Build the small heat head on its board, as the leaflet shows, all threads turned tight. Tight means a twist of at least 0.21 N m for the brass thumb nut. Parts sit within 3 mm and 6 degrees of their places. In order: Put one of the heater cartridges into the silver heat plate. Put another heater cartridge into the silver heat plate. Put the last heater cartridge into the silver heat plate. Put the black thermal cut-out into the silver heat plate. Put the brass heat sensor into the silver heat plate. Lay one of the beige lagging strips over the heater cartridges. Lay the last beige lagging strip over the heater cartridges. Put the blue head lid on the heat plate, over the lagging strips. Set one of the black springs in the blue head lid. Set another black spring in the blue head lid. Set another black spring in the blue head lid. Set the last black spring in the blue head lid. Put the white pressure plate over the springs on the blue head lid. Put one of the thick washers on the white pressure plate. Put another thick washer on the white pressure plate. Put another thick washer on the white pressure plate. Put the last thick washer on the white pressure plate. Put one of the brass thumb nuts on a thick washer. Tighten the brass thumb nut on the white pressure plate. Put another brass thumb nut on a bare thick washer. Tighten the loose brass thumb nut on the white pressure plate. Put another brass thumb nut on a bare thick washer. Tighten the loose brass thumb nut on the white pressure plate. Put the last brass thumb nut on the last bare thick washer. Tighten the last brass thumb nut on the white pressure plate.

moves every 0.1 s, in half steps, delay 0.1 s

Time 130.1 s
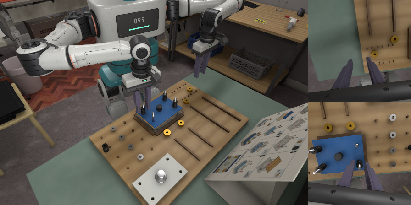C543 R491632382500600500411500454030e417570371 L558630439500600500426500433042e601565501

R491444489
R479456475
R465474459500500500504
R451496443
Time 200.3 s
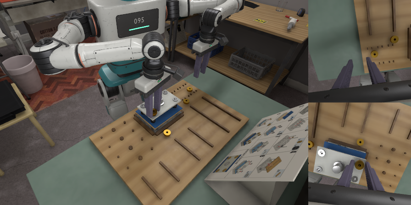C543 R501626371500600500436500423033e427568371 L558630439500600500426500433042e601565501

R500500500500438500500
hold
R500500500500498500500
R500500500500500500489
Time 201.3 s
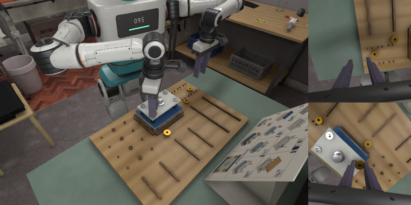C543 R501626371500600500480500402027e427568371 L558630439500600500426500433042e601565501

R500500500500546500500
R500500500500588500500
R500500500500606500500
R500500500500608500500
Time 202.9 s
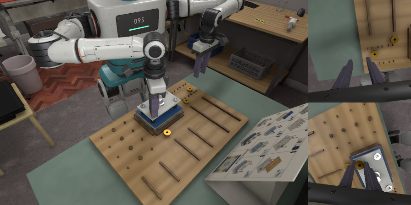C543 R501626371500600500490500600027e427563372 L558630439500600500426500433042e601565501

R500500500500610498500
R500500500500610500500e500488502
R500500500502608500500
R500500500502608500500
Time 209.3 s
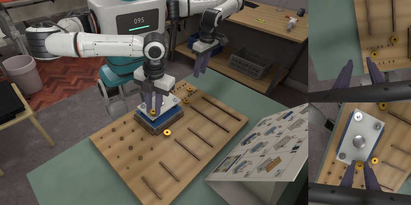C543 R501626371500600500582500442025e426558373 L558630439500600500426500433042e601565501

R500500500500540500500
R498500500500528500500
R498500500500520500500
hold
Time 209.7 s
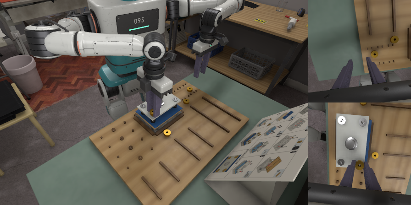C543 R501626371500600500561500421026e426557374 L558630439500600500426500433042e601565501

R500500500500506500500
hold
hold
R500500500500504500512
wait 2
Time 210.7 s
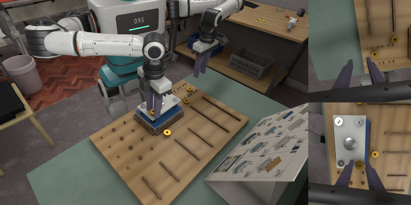C543 R501626371500600500557500418038e426557374 L558630439500600500426500433042e601565501

R500476500
R500470500500492500500
R502476500500478500500
R504482499500468500504
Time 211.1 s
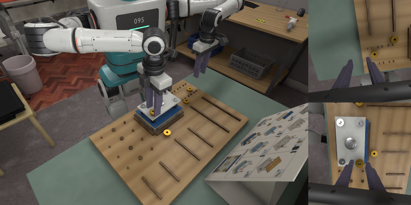C543 R501622371500600500559500419038e426555374 L558630439500600500426500433042e601565501

R504486497500464500500
R507488495500464500500
R509490493500464500500
R513492492500466500500
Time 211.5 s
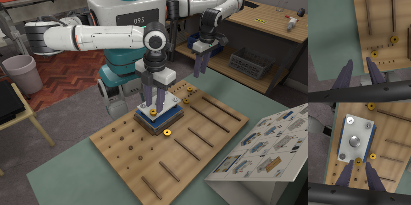C543 R502618370500600500578500437039e427555374 L558630439500600500426500433042e601565501

R515496492500466500500
R515498490500464500500
R515500490500464500500
R516502488498466500500
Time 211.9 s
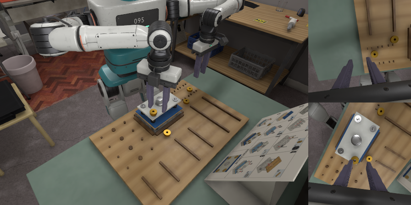C543 R505617368500600501592500460042e431555374 L558630439500600500426500433042e601565501

R518506488498466500500
R518508488500466500500
R517512490500464500500
R517514490500464500500
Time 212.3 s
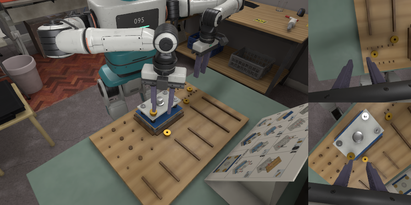C543 R509618365500600500599501486042e435557375 L558630439500600500426500433042e601565501

R515516490498466498500
R513520492498466498500
R511524491500464500500
R511526491500464500500
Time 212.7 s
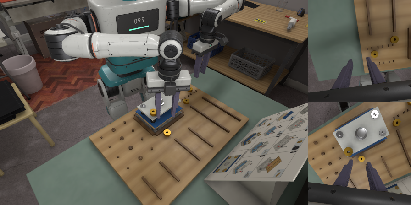C543 R512621364500600500599500510042e438560375 L558630439500600500426500433042e601565501

R509528493500466500500
R506526497500466500500
R504526499500464500500
R502526498498466500500
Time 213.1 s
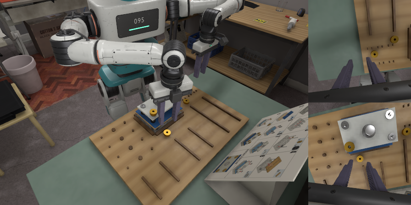C543 R514628362500600501592500540042e441563374 L558630439500600500426500433042e601565501

R502526498498468500500
R500530500500476498500
R500534500
R500528498
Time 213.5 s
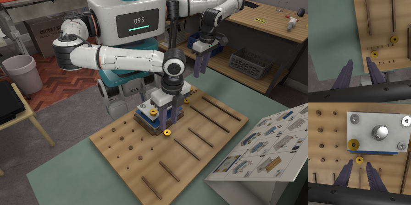C543 R515634362500600500580500560042e441567374 L558630439500600500426500433042e601565501

hold
hold
hold
R500510502e502496500
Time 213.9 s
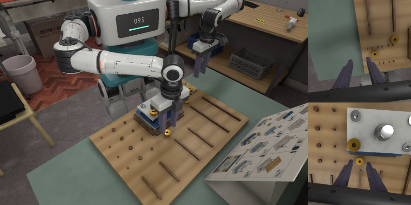C543 R515638362500600500579500561042e441569374 L558630439500600500426500433042e601565501

R500520502
R500528500
R498534500
R500530500
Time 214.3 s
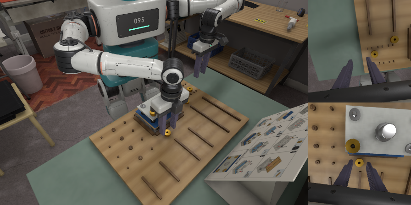C543 R515642362500600500579500561042e441569374 L558630439500600500426500433042e601565501

R500520500
hold
R500502500
R500500500500500500481
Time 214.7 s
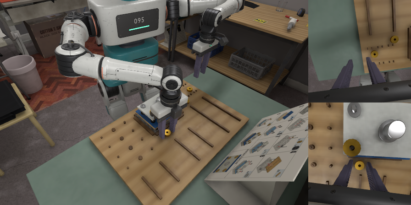C543 R515646362500600500579500561042e441572373 L558630439500600500426500433042e601565501

hold
hold
hold
R500498500
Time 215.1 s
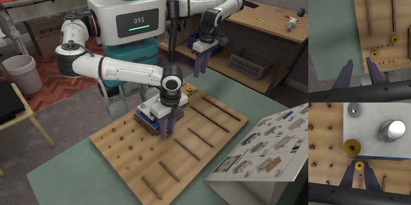C543 R515646362500600500579500561026e441572373 L558630439500600500426500433042e601565501

R500486500
R500470500500498500500
R500448500500488500500
R498430504500476500500
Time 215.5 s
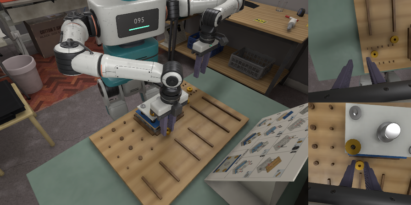C543 R515642362500600500578500562026e441570374 L558630439500600500426500433042e601565501

R489420509500470502500
R480416516500468502500
R466422528500468500500
R455436537500470500500
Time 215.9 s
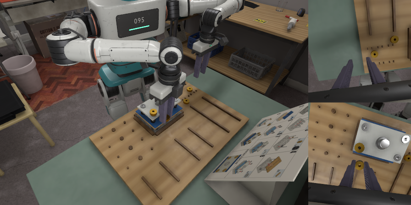C543 R512624365500600500562500579026e438562374 L558630439500600500426500433042e601565501

R442460547502470500500
R435484554502468502500
R437506553502468502500
R446520546502468500500
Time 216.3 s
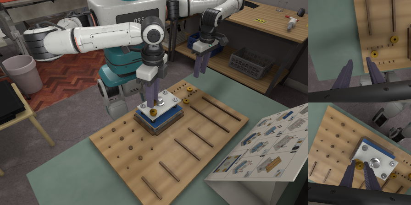C543 R499617375500600499541501591026e426558373 L558630439500600500426500433042e601565501

R462526534502468500500
R475522521502464502500
R489512511502444502500e492506499
R498504504500422500500e498504500
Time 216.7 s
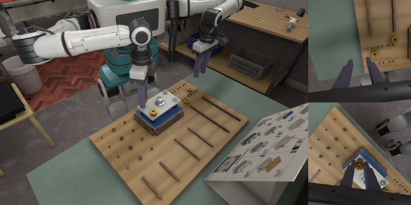C543 R491621381500600500519500598026e417561372 L558630439500600500426500433042e601565501

R500500500500412500500
R500500500500410502500
R500502500500408502500
R500500500500414500500
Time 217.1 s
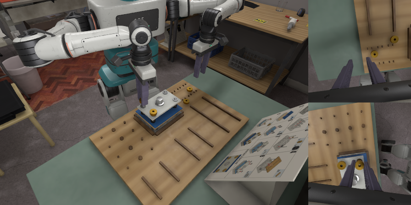C543 R491622382500600500449500586026e417563372 L558630439500600500426500433042e601565501

R500500500500448500500
hold
R500500500500498500500
hold
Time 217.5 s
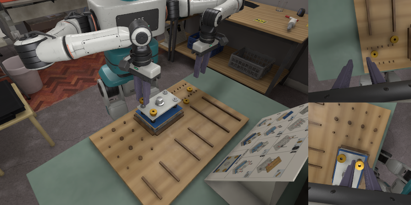C543 R491622382500600500424500565026e418564372 L558630439500600500426500433042e601565501

hold
R500506500
R498510500
R498512500
R500510498
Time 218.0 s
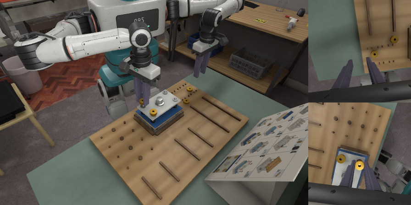C543 R491623382500600500424500565026e417565372 L558630439500600500426500433042e601565501

R500508498
R500506500500506500500
R500504502500544500500e496490501
R500500500500584500500
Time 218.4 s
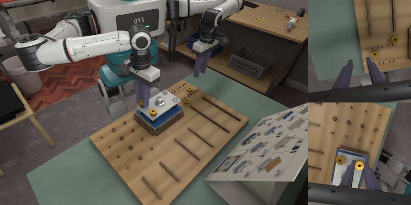C543 R491625382500600500426500567026e417566372 L558630439500600500426500433042e601565501

R500500500500600500500
R500500500500602500500
R500500500500604500500
R500500500500604500500
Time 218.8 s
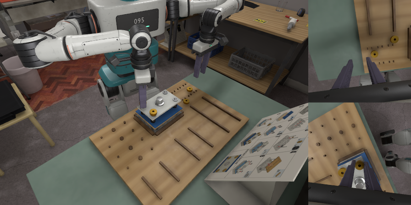C543 R491625382500600500496500600026e417564372 L558630439500600500426500433042e601565501

R500500500500604500500e498488502
R500500500500604500500
R500500500500604500500
R500500500500604500500
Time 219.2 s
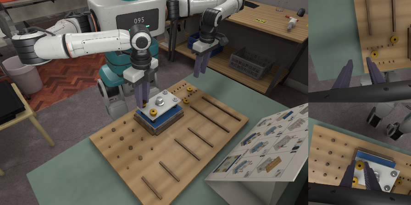C543 R491625382500600500569500572026e417562372 L558630439500600500426500433042e601565501

R500500500500602500500e496484503
R500500500500602500500
R500500500500604500500
R500500500500604500500
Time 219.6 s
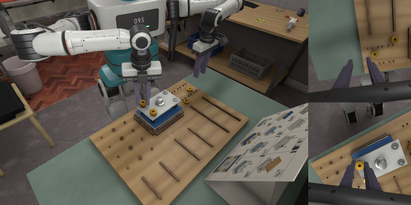C543 R491625382500600500600500502026e417559373 L558630439500600500426500433042e601565501

R500500500500604500500
R500500500500604500500
R500500500500604500500e500484504
R500500500500596500500
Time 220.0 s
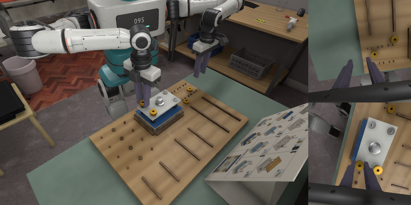C543 R491625382500600500571500430026e417557373 L558630439500600500426500433042e601565501

R498500500500558500500
R498500500500520500500
hold
hold
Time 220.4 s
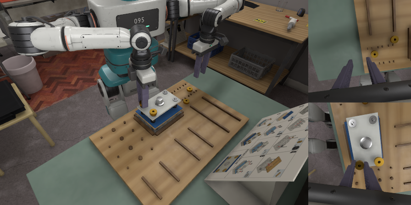C543 R491625382500600500541500409026e416555374 L558630439500600500426500433042e601565501

R498500500500500500508
hold
hold
hold
R500500500500490500500
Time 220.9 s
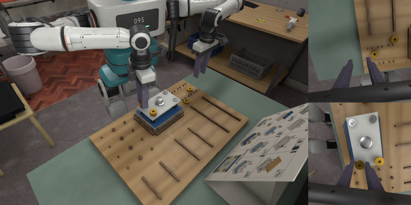C543 R491625382500600500541500409034e416555374 L558630439500600500426500433042e601565501

R502500500500452500500
R500500500500412500500
R500500500500396500500
R500500500500392500500e500508498
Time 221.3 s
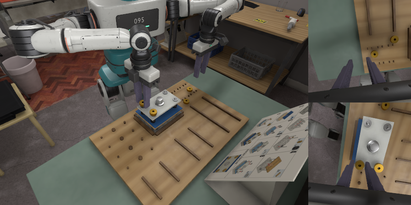C543 R491625382500600500577500436034e416557374 L558630439500600500426500433042e601565501

R500500500500392500500
R500498500498392500500
R498500500498392500500
R498502500500392500500
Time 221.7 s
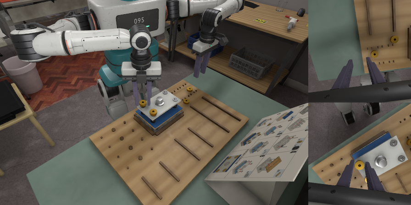C543 R491625382500600500599500514034e417559373 L558630439500600500426500433042e601565501

R500500500500392500500
R500500500500392500500e502508498
R500500500500392500500
R500500498500392500500
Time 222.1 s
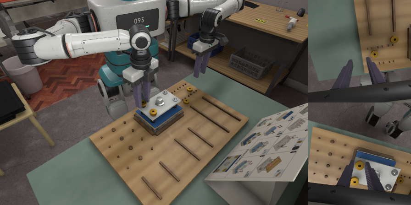C543 R491625382500600500565500576034e417562372 L558630439500600500426500433042e601565501

R500500498500392500500
R500500500500392500500e500502500
R500500500500392500500
R500500500500392500500
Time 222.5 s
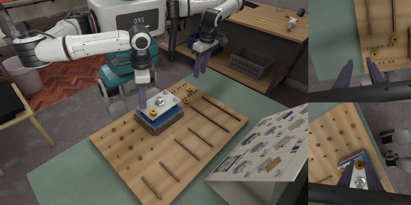C543 R491625382500600500478500597034e417564372 L558630439500600500426500433042e601565501

R500500500500392500500
R500500500500392500500
R500500500500392500500
R500502500500392500500
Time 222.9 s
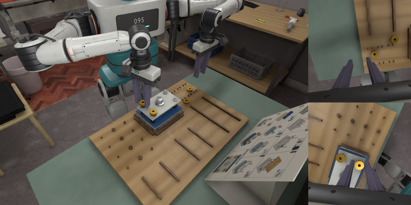C543 R491625382500600500413500549034e417566372 L558630439500600500426500433042e601565501

R500500500500392500500e500500500
R500500500500392500500
R500500500500392500500
R500500500498392500500
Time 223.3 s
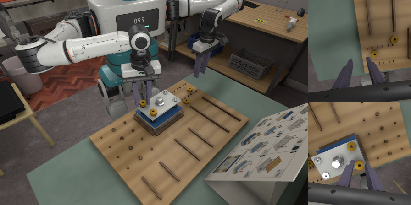C543 R491625382500600500405500469034e417567371 L558630439500600500426500433042e601565501

R500500500498392500500
R502500500500392500500
R500500500500392502500
R500500500498400500500
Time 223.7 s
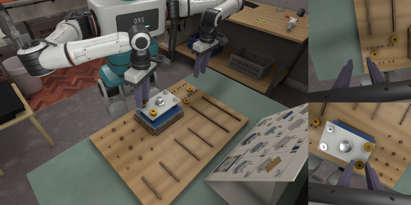C543 R491625382500600500449500414034e417570371 L558630439500600500426500433042e601565501

R500500500500438500500e502498500
R500500500500478500500
hold
R500500500500502500488
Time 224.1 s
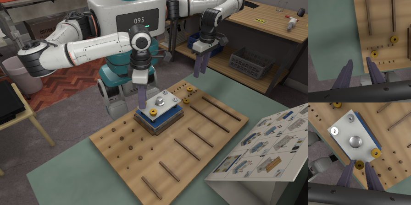C543 R491625382500600500496500400034e418570371 L558630439500600500426500433042e601565501

hold
hold
hold
hold
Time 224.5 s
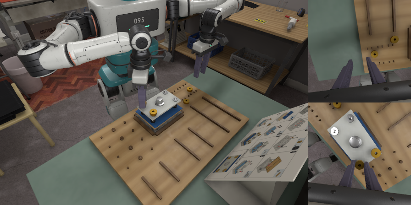C543 R491625382500600500495500400027e418570371 L558630439500600500426500433042e601565501

hold
R500500500500506500500
R500500500500546500500
R500500500500588500500
R500500500500606500500
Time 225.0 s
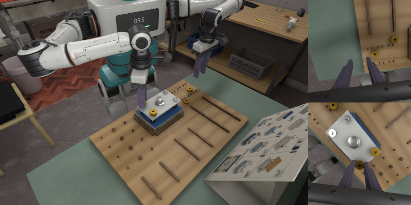C543 R491625382500600500488500401027e418570371 L558630439500600500426500433042e601565501

R500500500500608500500
R500500500500608500500e498486502
R500500500500610500500
R500500500500610500500
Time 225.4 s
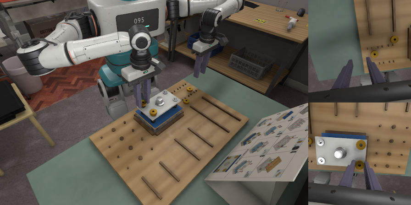C543 R491625382500600500415500447027e417568371 L558630439500600500426500433042e601565501

R500500500500608500500
R500500500500608500500
R498500500500610500500
R498500500500610500500e496488501
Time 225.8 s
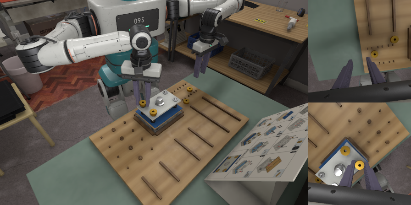C543 R491625382500600500404500528027e417567371 L558630439500600500426500433042e601565501

R498500500502608500500
R498500500502608500500
R498500500500610500500
R498500500500610500500e500488502
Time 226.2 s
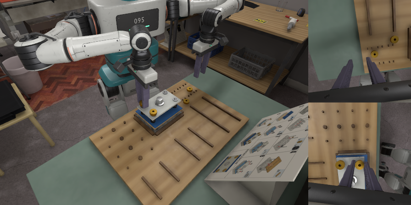C543 R491625382500600500456500590027e417565372 L558630439500600500426500433042e601565501

R498500500500608500500
R498500500500608500500
R498500500500610500500e498484504
R498500500500610500500
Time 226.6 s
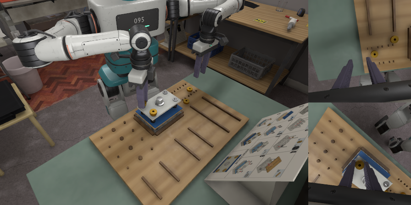C543 R491625382500600500537500593027e417563372 L558630439500600500426500433042e601564501

R498500500502608500500
R498500500502608500500
R498500500500610500500
R498500500500610500500
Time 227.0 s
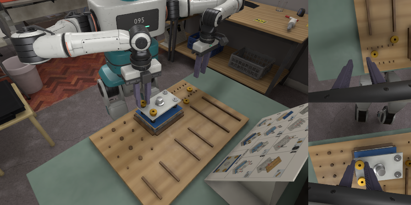C543 R491625382500600500594500535027e416561373 L558630439500600500426500433042e601565501

R500500500500608500500e501482504
R500500500500608500500
R500500500502610500500
R500500500502610500500
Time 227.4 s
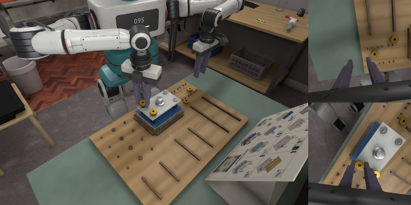C543 R491625382500600500593500463027e416557373 L558630439500600500426500433042e601565501

R500500500500600500500
R500500500500562500500
R500500500500522500500
hold
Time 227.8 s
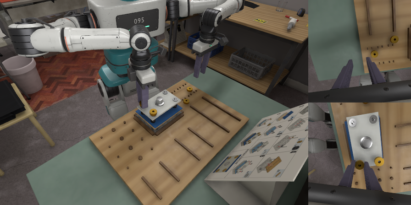C543 R491625382500600500540500408027e416556374 L558630439500600500426500433042e601565501

hold
R500500500500500500510
R500500500500500500507
hold
hold
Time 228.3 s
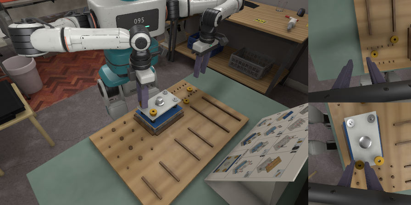C543 R491625382500600500538500407031e416556374 L558630439500600500426500433042e601565501

R500500500500492500500
R500500500500454500500
R500500500500412500500e500506498
R500500500500394500500
